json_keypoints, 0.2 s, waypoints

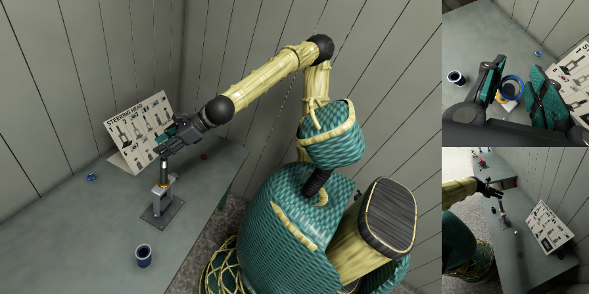R 494 227 387, 49 52 -70, 73 -69 -1, 40. Camera 65 564 887, 40 -65 -65, -74 -64 18
{"arm": {"points": [435.2, 163.8, 471.3, 471.9, 247.3, 387.7, 515.3, 206.1, 387.1]}}

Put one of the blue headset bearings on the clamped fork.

{"arm": {"points": [436.1, 164.8, 465.3, 486.6, 235.0, 381.5, 502.1, 220.4, 381.2]}}
